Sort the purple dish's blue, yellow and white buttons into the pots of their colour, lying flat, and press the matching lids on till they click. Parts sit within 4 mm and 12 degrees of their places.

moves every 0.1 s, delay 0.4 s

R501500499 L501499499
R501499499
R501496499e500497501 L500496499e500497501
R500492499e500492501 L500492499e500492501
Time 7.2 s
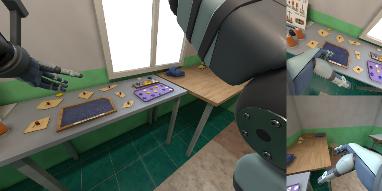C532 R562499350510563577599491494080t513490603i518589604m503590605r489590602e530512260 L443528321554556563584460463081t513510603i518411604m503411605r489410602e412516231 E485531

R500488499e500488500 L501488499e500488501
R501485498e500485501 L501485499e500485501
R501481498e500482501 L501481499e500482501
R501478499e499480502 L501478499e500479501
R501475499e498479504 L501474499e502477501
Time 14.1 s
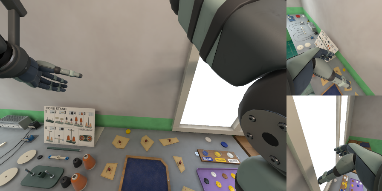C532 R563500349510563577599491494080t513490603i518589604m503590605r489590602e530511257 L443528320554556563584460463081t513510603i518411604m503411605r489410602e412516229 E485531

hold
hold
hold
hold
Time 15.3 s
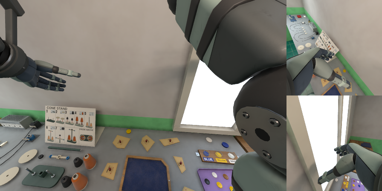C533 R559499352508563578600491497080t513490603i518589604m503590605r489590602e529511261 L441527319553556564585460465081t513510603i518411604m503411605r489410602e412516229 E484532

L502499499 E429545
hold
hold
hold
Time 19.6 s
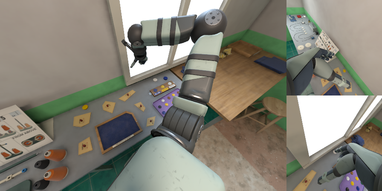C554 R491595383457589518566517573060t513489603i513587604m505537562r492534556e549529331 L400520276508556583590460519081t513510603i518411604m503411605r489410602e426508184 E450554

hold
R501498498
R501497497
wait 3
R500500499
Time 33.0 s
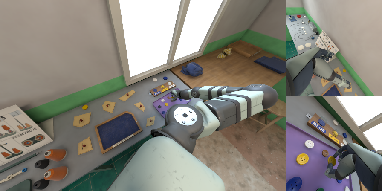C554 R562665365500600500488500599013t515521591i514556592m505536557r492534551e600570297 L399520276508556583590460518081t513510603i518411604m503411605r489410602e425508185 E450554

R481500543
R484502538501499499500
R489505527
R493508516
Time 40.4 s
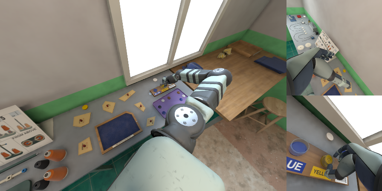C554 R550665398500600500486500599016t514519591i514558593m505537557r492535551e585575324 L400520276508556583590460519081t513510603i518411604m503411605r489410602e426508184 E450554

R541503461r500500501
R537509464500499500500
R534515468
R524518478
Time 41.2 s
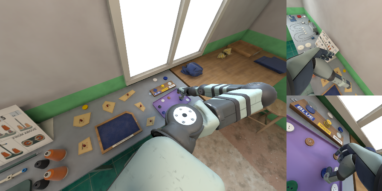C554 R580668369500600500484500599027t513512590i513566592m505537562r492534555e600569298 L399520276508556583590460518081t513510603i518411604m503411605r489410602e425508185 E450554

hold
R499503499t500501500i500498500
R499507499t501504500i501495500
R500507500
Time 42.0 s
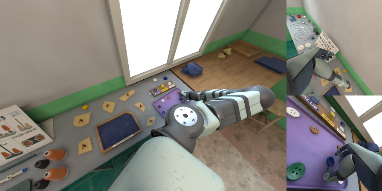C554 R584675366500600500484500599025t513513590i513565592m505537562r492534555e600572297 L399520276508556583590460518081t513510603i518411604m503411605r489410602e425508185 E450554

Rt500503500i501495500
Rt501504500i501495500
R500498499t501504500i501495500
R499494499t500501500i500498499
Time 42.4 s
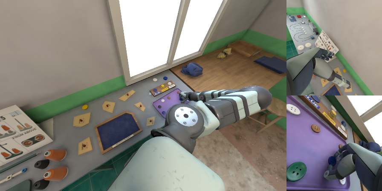C554 R584676366500600500484500599018t514517590i514558592m505537562r492534555e600573298 L399520276508556583590460519081t513510603i518411604m503411605r489410602e425508185 E450554

R498488500t500504499i501496498m500500498r500500498
R492479502m500500497
R484473505t500505498i501494498r500500497
R473472510m500500497
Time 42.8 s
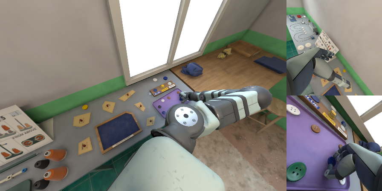C554 R584676366500600500484500599014t514519591i515555592m505537562r492534555e600573298 L399520276508556583590460519081t513510603i518411604m503411605r489410602e425508185 E450554

R464476514
R456485518m500500497r500500498
R453495520
R451500520
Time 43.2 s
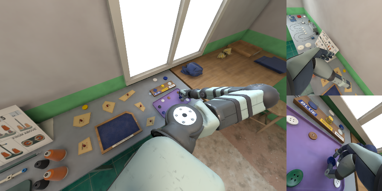C554 R580668367500600500484500599013t514520591i515555592m505537560r492534553e600568297 L399520276508556583590460519081t513510603i518411604m503411605r489410602e425508185 E450554

R452500520m500500498r500500498
R452499519
R452499519
R454501518
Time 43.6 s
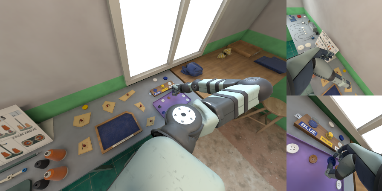C554 R563662375500600500484500599013t515520591i515555593m505537557r492534551e597568305 L399520276508556583590460519081t513510603i518411604m503411605r489410602e426508185 E450554

R458503516i501493497r500501499
R470506511
R481507507
R492505502
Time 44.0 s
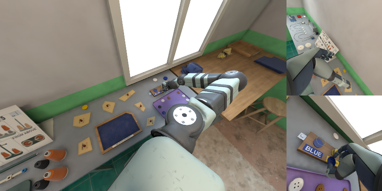C554 R544662384500600500484500599013t515520591i515555593m505537555r492534549e589572319 L399520276508556583590460519081t513510603i518411604m503411605r489410602e426508184 E450554

hold
hold
R500499499
hold
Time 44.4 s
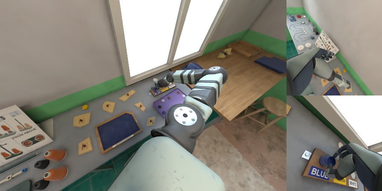C554 R530665389500600500484500599013t515520591i515555593m505537555r492535549e580576329 L400520276508556583590460519081t513510603i518411604m503411605r489410602e426508184 E450554

R499501500
R499502500
hold
hold
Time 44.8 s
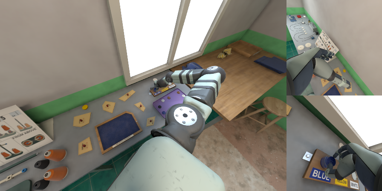C554 R529665390500600500484500599013t515520591i515555593m505537555r492535549e579576330 L400520276508556583590460518081t513510603i518411604m503411605r489410602e426508184 E450554

hold
R500499498t499502499i500496498
R500500498t500501500i500499500
Rt500499500i500501500
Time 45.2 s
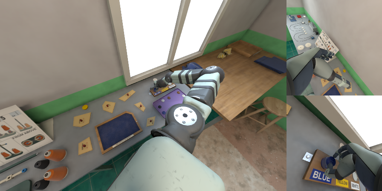C554 R529666390500600500484500599013t515520591i515555593m505537555r492535549e579576330 L400520276508556583590460519081t513510603i518411604m503411605r489410602e426508184 E450554

R500499499
R502494497500503500500t500498500i500502500
R504489493500507500500t499496499i499505499m500500503r500499503
R511491482500512500500t499493499i499508499m500500505r500499505
R517496472500515500500t498492500i499509499m500500505
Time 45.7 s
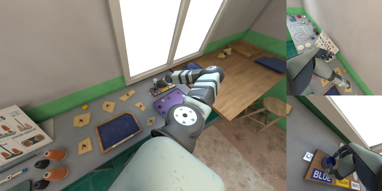C554 R529667390500600500484500599013t514520591i515556593m505537555r492535549e579576330 L400520276508556583590460519081t513510603i518411604m503411605r489410602e426508184 E450554

R521499465501517500500t499495500m500500505r500500504
R523500463501518500500t500499500
R524501463500519500500r500500502
R524501463499519500500
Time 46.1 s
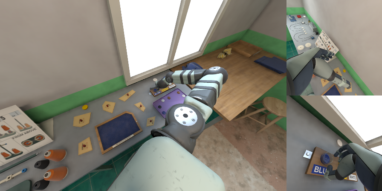C554 R532664385500600500496500600021t514515591i514562592m505537558r492534552e581575328 L400520276508556583590460519081t513510603i518411604m503411605r489410602e426508184 E450554

R523501464500519500500
R523502463500519500500
R523502463500519500500
R523502463500518500500
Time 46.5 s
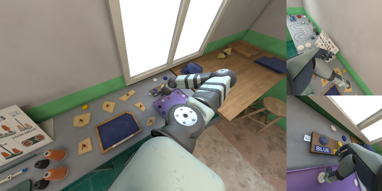C554 R541664370500600500523500597026t513512591i513566592m505537562r492534555e586574323 L400520276508556583590460518081t513510603i518411604m503411605r489410602e426508184 E450554

R522508465500516500500
R520515469500513500500
R515518478500508499500
R509516486
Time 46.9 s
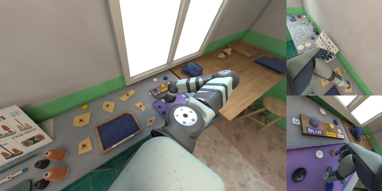C554 R551665355500600500548500588026t513513591i513567592m505537562r492534555e588574321 L400520276508556583590460519081t513510603i518411604m503411605r489410602e426508184 E450554

R504509493500501500500
hold
hold
hold
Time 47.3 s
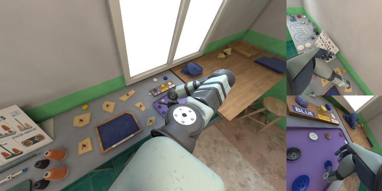C554 R557671344500600501560499580026t513513591i513567592m505537562r492534555e586575323 L400520276508556583590460519081t513510603i518411604m503411605r489410602e426508185 E450554

R500504499t500502500i500498500
R500508499t500505500i500495500
R500508499
R500505499i500495500
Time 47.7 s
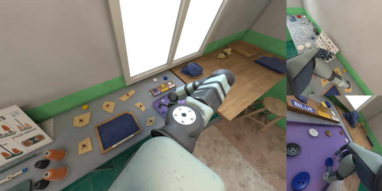C554 R558673343500600500561500579026t513513591i513567592m505537562r492534555e585575324 L400520276508556583590460519081t513510603i518411604m503411605r489410602e426508185 E450554

R500502498i501495500
Ri501495500
Rt501501500i501495500
Rt501503500i501495500
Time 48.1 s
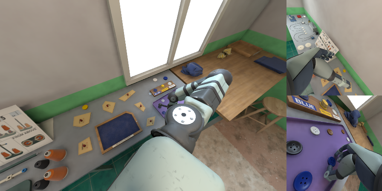C554 R558676343500600500561500579020t513517591i514562592m505537562r492534555e584576325 L400520276508556583590460519081t513510603i518411604m503411605r489410602e426508184 E450554

Rt501504500i501495500
R500498499t500502500i500499500
R500494500500499500500t500502499i500497498r500500499
R499488502500498500500t500503498i500496497m500500497r500500497
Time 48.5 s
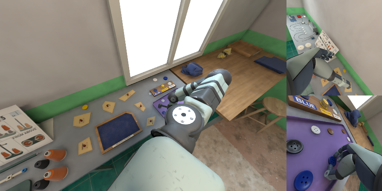C554 R558676343500600500561500579016t514518591i515556592m505537562r492534555e584576326 L400520276508556583590460519081t513510603i518411604m503411605r489410602e426508185 E450554

R495479506500493500500
R491473511500488500500t500503499i501496499
R487473518500484500500t500502499m500500497r500500498
R483477526500482500500r500501498
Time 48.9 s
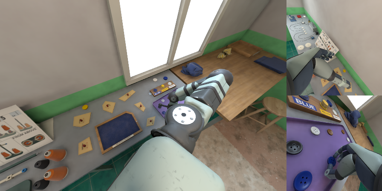C554 R558675343500600500560500580013t514520591i515555592m505537562r492534555e585576325 L400520276508556583590460519081t513510603i518411604m503411605r489410602e426508184 E450554

R478486534500481500500e503496496
R475495539500480500500e496499506
R473499541500480500500
R473500541500480500500
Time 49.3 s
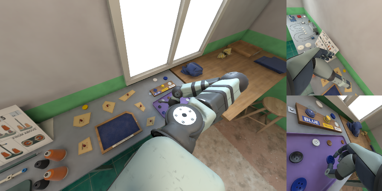C554 R554665350500600500545500589013t514521591i515555592m505537558r492534552e591572316 L400520276508556583590460518081t513510603i518411604m503411605r489410602e426508185 E450554

R473499539501480501500
R474499539501480501500
R475500537501482500500
R477502534500484500500
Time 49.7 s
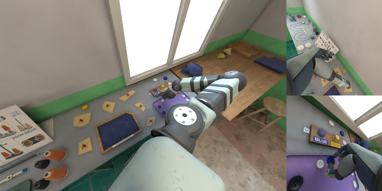C554 R544663366500600499518501598013t514521591i515555592m505537557r492535551e591572317 L399520276508556583590460519081t513510603i518411604m503411605r489410602e426508184 E450554

R482507527500489500500
R489509518501495500500
R495506507
hold
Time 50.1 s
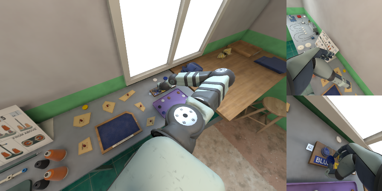C554 R533663383500600500491500600013t514521591i515555592m505537557r492535551e585574324 L400520276508556583590460518081t513510603i518411604m503411605r489410602e426508184 E450554

R500499498500500500500
hold
R500499499
hold
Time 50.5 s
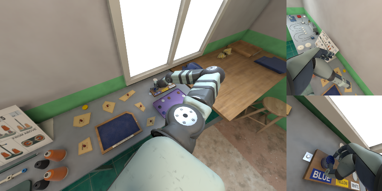C554 R529666390500600500484500599013t514521591i515555592m505537557r492535551e579576330 L400520276508556583590460519081t513510603i518411604m503411605r489410602e426508184 E450554

R502499500
R504500501
hold
hold
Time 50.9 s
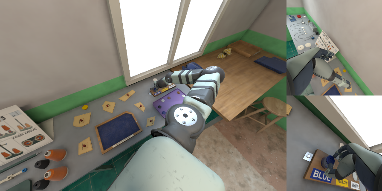C554 R529666390500600500484500599013t514521591i515555592m505537557r492535551e579576330 L400520276508556583590460519081t513510603i518411604m503411605r489410602e426508184 E450554

hold
R500500498i500497499
Rt500501500i500499500
Rt500499500i500501500
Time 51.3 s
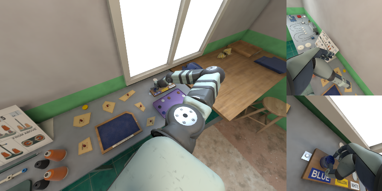C554 R530667390500600500484500599013t514521591i515555592m505537557r492535551e579576330 L400520276508556583590460519081t513510603i518411604m503411605r489410602e426508184 E450554

R501498498
R501494498500504500500t500498500i500501500
R501491497500509500500t499496500i499505500m500500502r500500502
R503491492500513500500t499493500i499508499m500500503r500499503
R507495486500516500500t498492500i499509499m500500504r500499504
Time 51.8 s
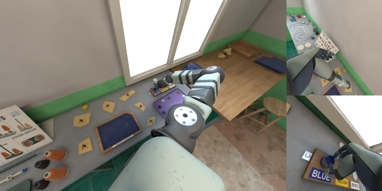C554 R530667390500600500484500599013t514521591i515556593m505537557r492535551e579576330 L400520276508556583590460519081t513510603i518411604m503411605r489410602e426508184 E450554

R510499482500518500500t499495500m500500503
R511500480500519500500t500499500m500500502r500500502
R510501480500519500500
R510501480500518500500m500500501
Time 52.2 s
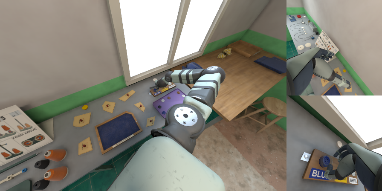C554 R531664389500600500495500600019t514517591i514560592m505537558r492535552e579576330 L400520276508556583590460519081t513510603i518411604m503411605r489410602e426508184 E450554

R510501480500518500500
R510500480500518500500
R510501480500518499500
R511502480500518499500
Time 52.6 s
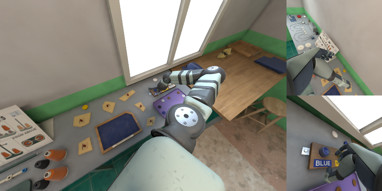C554 R535665381499600500521501598026t513512591i514566591m505537561r492534555e579576330 L400520276508556583590460519081t513510603i518411604m503411605r489410602e426508184 E450554

R511508479500517500500
R512515478500515500500
R510518482500509500500
R507516487500504500500
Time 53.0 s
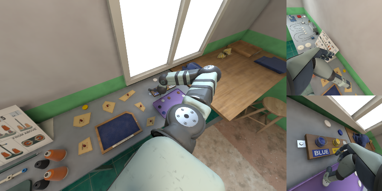C554 R539665373500600500546500589026t513513591i514566591m505537562r492534555e576577333 L400520276508556583590460519081t513510603i518411604m503411605r489410602e426508184 E450554

R503509493
hold
hold
hold
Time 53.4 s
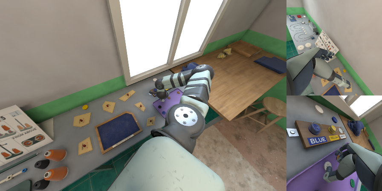C554 R543671365500600500562500578026t513513591i514566591m505537562r492534555e571578336 L400520276508556583590460519081t513510603i518411604m503411605r489410602e426508184 E450554

R499502499t500503500i500497500
R499506498t500505500i500495500
R500507497
R500504498i500495500
Ri500495500
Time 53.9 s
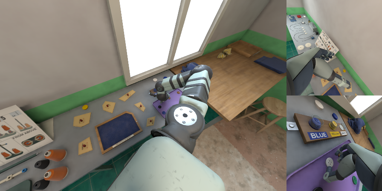C554 R544673364500600500563501578026t513513591i514566591m505537562r492534555e570579337 L400520276508556583590460519081t513510603i518411604m503411605r489410602e426508184 E450554

R500500499i501495500
Rt501502500i501495500
Rt501503500i501495500
Rt501504500i501495500
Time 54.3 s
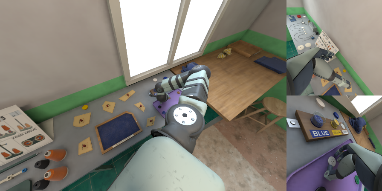C554 R544676363500600500563501578019t513517591i514561591m505537562r492534555e569580337 L400520276508556583590460519081t513510603i518411604m503411605r489410602e426508184 E450554

R500498499t500500499i500499499
R500494500t500503498i500497498m500500499r500500499
R501488501501498500500t500504498i500497498m500500497r500500497
R504479506501493500500t500503499i500497499
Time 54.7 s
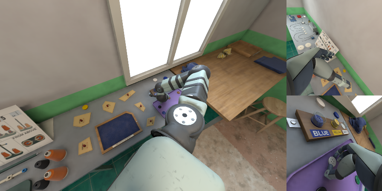C554 R544676363500600500563501578014t514519591i515555592m505537562r492534555e569580337 L400520276508556583590460519081t513510603i518411604m503411605r489410602e426508184 E450554

R506473511500488500500m500500497
R510473518500484500500t500501499m500500497r500500498
R513477525500482500500r500501498e533489469
R516486533500481500500
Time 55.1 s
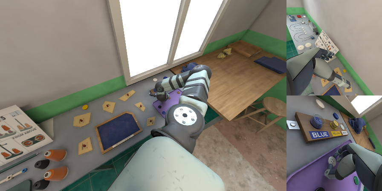C554 R544674364500600500562500578014t514520591i514556592m505537561r492534554e571579336 L400520276508556583590460519081t513510603i518411604m503411605r489410602e426508184 E450554

R518494540500480500500
R519498543500479500500
R520499542501479500500
R521499542501479500500t499502499i501495498
